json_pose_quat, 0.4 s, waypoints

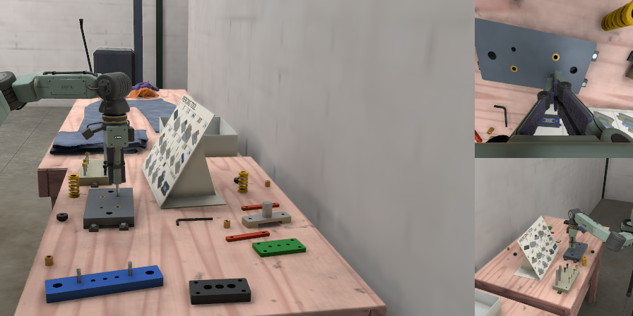R 611 66 79, 2 -1 -100, 4 100 -1, 0. Base. Camera 346 -1298 497, 40 88 -25, 91 -40 4
{"arm": {"position": [0.611, 0.066, 0.079], "rotation": [0.008, 0.018, 1.000, -0.003], "gripper": 0.000}, "base": [0.000, 0.000, 0.000]}

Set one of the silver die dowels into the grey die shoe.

{"arm": {"position": [0.611, 0.067, 0.081], "rotation": [-0.001, 0.018, 1.000, -0.001], "gripper": 0.022}}
